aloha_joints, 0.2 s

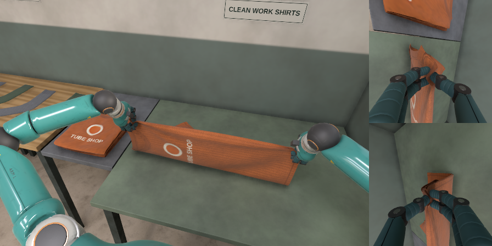R joints 137 96 -88 112 -96 70 49, 597 -321 215, 62 0 -79, -79 0 -62, 0, tips 0 -9 145, 12 6 146, -12 5 146. L joints 135 93 -85 113 -98 72 53, 598 298 215, 62 1 -78, 78 1 62, 0, tips 0 6 145, 12 -8 146, -12 -7 145. Torso joints 345. Base. Camera -82 -111 787, 77 22 -60, 28 -96 0
[2.350, 1.632, -1.482, 1.974, -1.710, 1.248, 0.928, 0.00, 0.000, 0.006, 0.145, 0.012, -0.008, 0.146, -0.012, -0.007, 0.145, 2.386, 1.677, -1.535, 1.951, -1.679, 1.222, 0.851, 0.00, 0.000, -0.009, 0.145, 0.012, 0.006, 0.146, -0.012, 0.005, 0.146, 0.345, 0.000, 0.000, 0.000]

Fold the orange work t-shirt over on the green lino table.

[2.327, 1.671, -1.483, 2.047, -1.718, 1.239, 0.964, 0.00, 0.000, -0.024, 0.124, 0.012, 0.017, 0.133, -0.012, 0.016, 0.132, 2.363, 1.722, -1.536, 2.031, -1.694, 1.213, 0.887, 0.00, 0.000, 0.021, 0.125, 0.012, -0.017, 0.133, -0.012, -0.019, 0.132, 0.345, 0.000, 0.000, 0.000]
